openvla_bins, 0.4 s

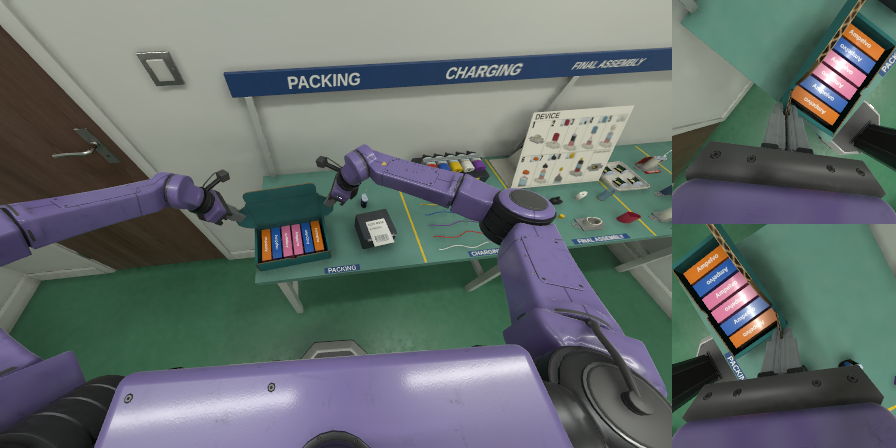R -23 -74 736, -42 37 83, 23 -84 49, 2. L -305 -25 706, 33 25 91, 59 70 -40, 6. Base. Camera 742, 0 -55 -84

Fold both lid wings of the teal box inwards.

126 139 123 139 152 177 1 134 137 125 140 100 80 0 128 128 128
